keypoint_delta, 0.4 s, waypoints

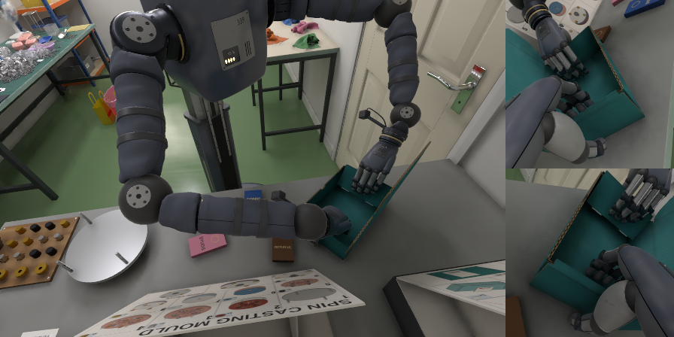R 142 617 338, 1 100 0, 75 -1 67, 57, tips 15 11 125, 21 83 125, 4 83 125, -12 84 122, -27 85 109. L 284 592 487, -11 99 -13, 68 17 71, 46, tips 15 -20 125, 21 -81 125, 4 -81 125, -13 -79 122, -28 -77 109. Base. Camera 634, -6 71 70, 100 9 0

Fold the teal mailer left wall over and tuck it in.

R501515501488497492495503498t500500500i498499500m501507502r500500500l500499500 L505505496498499499506503508t500494500i500500501m500500500r500500500l500508500
